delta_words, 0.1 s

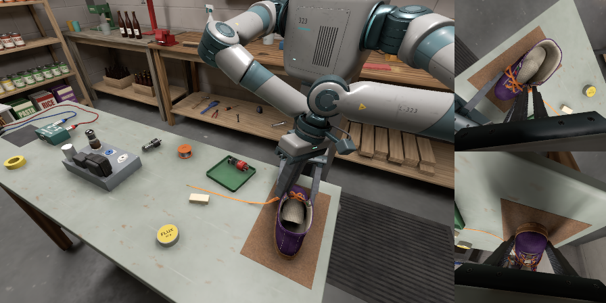R 181 500 401, -23 67 -71, 95 0 -31, 80. L 136 435 382, -22 97 -8, -81 -23 -54, 12. Base. Camera 527, -1 62 78, 100 2 0

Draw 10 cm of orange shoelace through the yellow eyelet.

R down 1 tipaway 0 close 10 L right 0 B500500500
